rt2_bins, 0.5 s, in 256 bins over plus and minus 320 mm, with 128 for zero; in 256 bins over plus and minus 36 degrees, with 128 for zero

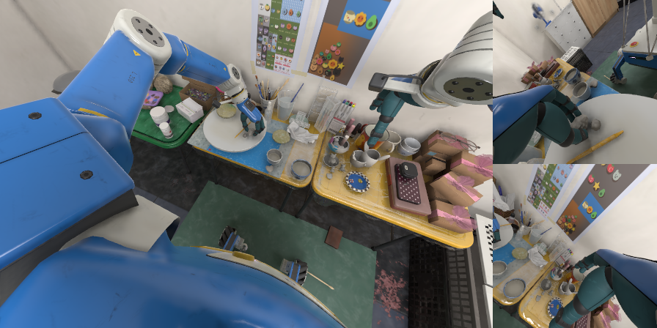R 496 -108 366, 0 0 -100, 100 0 0, 96, tips 15 -12 123, 21 106 124, 4 106 125. L 594 228 86, 0 -1 -100, 8 100 -1, 24, tips 15 -27 125, 21 -66 126, 4 -65 125. Base. Camera 109 29 664, 48 22 -85, 42 -91 0

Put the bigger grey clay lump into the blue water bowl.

0 128 128 128 128 128 128 0 128 128 128 128 128 128 128 128 128 120 95 139 129 128 131 233 128 128 128 128 128 128 128 128 128 128 128 128
